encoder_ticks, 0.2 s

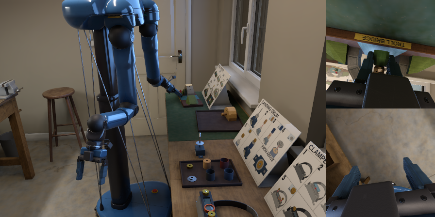R joints 92 -8 115 -1 -82 3, 60 -612 127, -4 -42 -91, -100 9 0, 94. L joints 98 13 66 51 -75 90, 180 694 53, 72 25 -65, -33 94 0, 31. Torso joints 773. Base. Camera 572 -1386 765, -24 90 -37, 97 24 -3
3096,1960,3357,2033,1111,2081,94,3164,2201,2804,2626,1196,3067,31,773,0,0,2048

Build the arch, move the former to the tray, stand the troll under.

3096,1960,3357,2033,1111,2081,94,3137,2208,2784,2625,1229,3079,0,773,0,0,2048
